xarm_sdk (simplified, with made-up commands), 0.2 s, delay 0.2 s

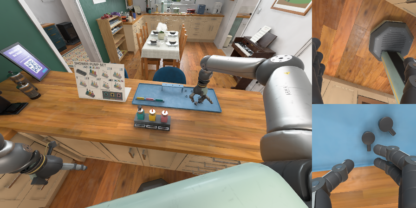R 602 -442 1008, -2 -6 -100, -34 -94 6, 31, tips 0 -25 145, 23 23 146, 0 23 147, -23 102 130. L 299 361 1039, 0 0 -100, 0 -100 0, 126, tips 0 76 145, 23 -74 147, 0 -74 147, -23 -74 147. Base. Camera 132 -17 1588, 65 -14 -75, -22 -98 0
right.set_servo_cartesian([601.7, -441.8, 1007.6, 176.6, -0.1, -20.0])
right.set_gripper_position(209)
right.move_thumb(0.0, -25.3, 144.7)
right.move_index(23.0, 23.5, 146.4)
right.move_middle(0.0, 23.5, 146.5)
right.move_ring(-23.0, 102.2, 129.5)
left.set_servo_cartesian([299.1, 360.7, 1038.6, -179.8, -0.1, 0.0])
left.set_gripper_position(850)
left.move_thumb(0.0, 75.7, 144.9)
left.move_index(23.0, -74.1, 146.5)
left.move_middle(0.0, -74.1, 146.5)
left.move_ring(-23.0, -74.1, 146.5)
base.move(0.0, 0.0, 0.0)

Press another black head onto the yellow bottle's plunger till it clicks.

right.set_servo_cartesian([614.0, -461.9, 993.5, 176.6, -0.5, -19.8])
right.set_gripper_position(230)
right.move_thumb(0.0, -27.1, 144.6)
right.move_index(23.0, 24.7, 146.4)
right.move_middle(0.0, 24.7, 146.5)
right.move_ring(-23.0, 102.5, 129.2)
left.set_servo_cartesian([298.7, 360.6, 1038.7, -179.9, -0.1, 0.0])
base.move(0.2, 0.1, 0.0)
